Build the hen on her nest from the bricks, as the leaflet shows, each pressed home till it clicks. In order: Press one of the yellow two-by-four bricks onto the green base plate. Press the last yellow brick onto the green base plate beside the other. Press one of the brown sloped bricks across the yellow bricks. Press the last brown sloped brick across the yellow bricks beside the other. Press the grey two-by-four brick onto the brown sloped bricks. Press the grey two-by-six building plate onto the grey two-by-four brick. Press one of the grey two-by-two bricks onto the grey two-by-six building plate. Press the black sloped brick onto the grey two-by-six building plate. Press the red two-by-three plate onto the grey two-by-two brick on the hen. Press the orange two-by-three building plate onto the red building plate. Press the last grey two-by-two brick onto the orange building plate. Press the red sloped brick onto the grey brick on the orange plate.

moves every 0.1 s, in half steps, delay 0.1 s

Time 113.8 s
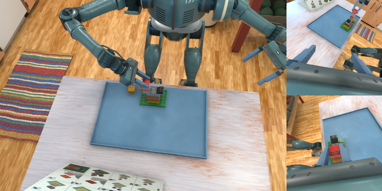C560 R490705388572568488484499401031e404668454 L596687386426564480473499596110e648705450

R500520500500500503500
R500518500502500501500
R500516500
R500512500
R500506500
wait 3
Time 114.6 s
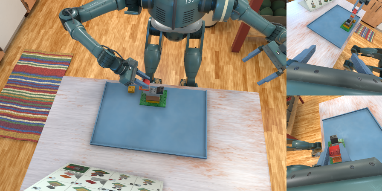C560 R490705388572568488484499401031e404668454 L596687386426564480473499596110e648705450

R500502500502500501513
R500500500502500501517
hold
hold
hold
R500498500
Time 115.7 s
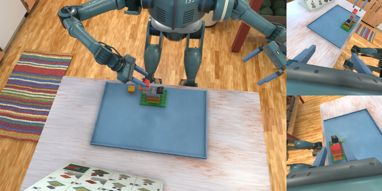C560 R484697390572569488484499401048e402666457 L596687386426564480473499596110e648705450

R408480532499498502500e471496563
R398488535e473502567
R397488536502498501500e477502570
R396488533
R396488533
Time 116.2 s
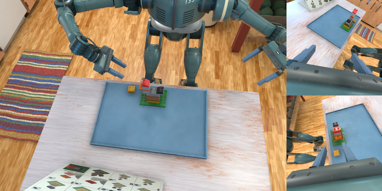C560 R458693398571570488485499401048e396666475 L596688386426564480473499596110e649705449

R398488535502500501500
R398488535
R395488535500498503500
R396490533
R405490532
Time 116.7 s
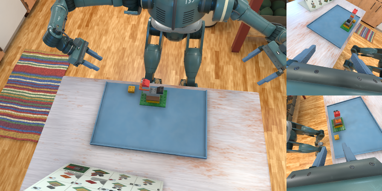C560 R431690408570570489486499401048e394667487 L596687386426564480473499596110e649705449

R418492527502500501500
R444502519
R470510508
R489510502
R497504500
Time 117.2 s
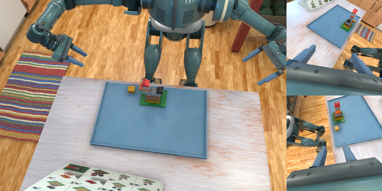C560 R419690412570571490486499401048e393668490 L596687386426564480473499596110e649705449

hold
hold
R500500500
hold
hold
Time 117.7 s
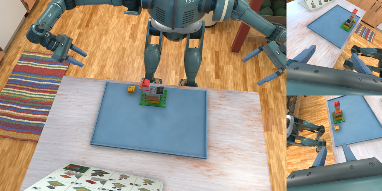C560 R419690412570571490486500401048e393668490 L596687386426564480473499596110e649705449

hold
hold
hold
hold
hold
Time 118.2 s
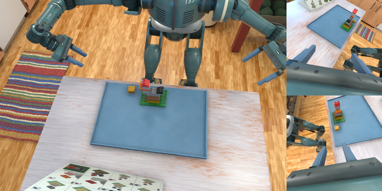C560 R419690412570571490486500401048e393668490 L596687386426564480473499596110e649705449

done
